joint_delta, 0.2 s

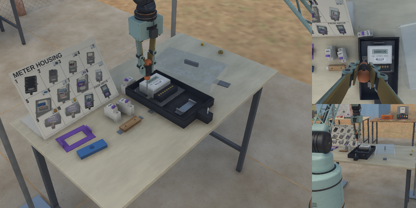R joints -5 47 80 0 53 -166, 935 78 189, 0 0 -100, -16 -99 0, 31. Torso joints 158. Camera 82 963 966, 52 -58 -62, -74 -67 0

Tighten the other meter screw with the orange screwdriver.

R500504502500495480492
